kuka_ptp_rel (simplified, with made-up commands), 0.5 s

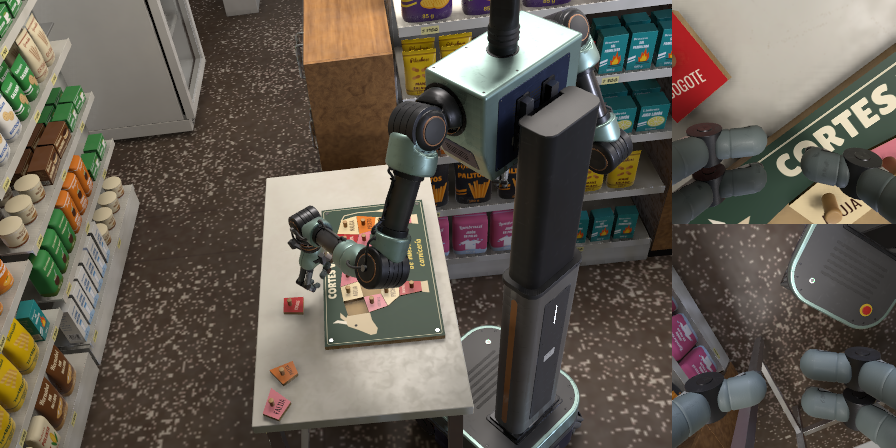R joints -35 3 122 5 -89 -119, 218 -236 899, -4 4 -100, -51 86 6, 18, tips 0 -18 129, 12 17 131, -12 17 130. L joints -16 33 98 32 -81 104, 329 404 878, -1 0 -100, 17 -99 0, 17, tips 0 18 129, 12 -17 131, -12 -17 130. Torso joints 908. Base. Camera -803 1048 2375, 60 -39 -70, -64 -76 -12

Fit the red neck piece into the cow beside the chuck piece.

R: PTP_REL {A1 -0.04, A2 0.05, A3 0.02, A4 0.05, A5 0.04, A6 0.02}
R: GRIP(18.1)
L: PTP_REL {A1 6.52, A2 6.29, A3 -14.41, A4 8.54, A5 5.39, A6 -8.35}
L: GRIP(17.2)
